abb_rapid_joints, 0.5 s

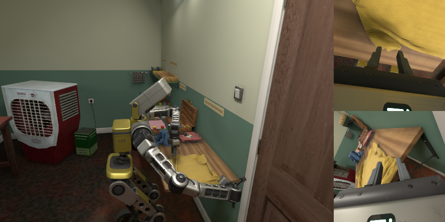R joints 48 54 -52 54 -36 78 -61, 527 -310 813, 24 92 -30, 73 -38 -57, 34. L joints 91 14 -91 120 -90 89 -72, 282 -10 847, -1 0 -100, 3 -100 0, 38. Torso joints 303. Base. Camera -30 -1246 1570, 19 93 -31, 98 -19 3
T_ROB_R: MoveAbsJ [48.4,53.7,-51.7,53.6,-36.3,78.3,-61.5], vmax, fine, tool0;
T_ROB_R: g_MoveTo 34.1;
T_ROB_L: MoveAbsJ [90.6,13.6,-90.8,119.7,-89.5,89.0,-72.2], vmax, fine, tool0;
T_ROB_L: g_MoveTo 38.4;
Set_torso [303.3];
Set_base [0.0,0.0,0.0];

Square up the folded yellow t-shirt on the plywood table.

T_ROB_R: MoveAbsJ [48.2,49.0,-50.2,50.2,-38.2,81.1,-76.0], vmax, fine, tool0;
T_ROB_L: MoveAbsJ [90.3,16.0,-90.9,106.6,-90.0,89.2,-83.7], vmax, fine, tool0;
Set_base [-0.1,0.0,0.0];
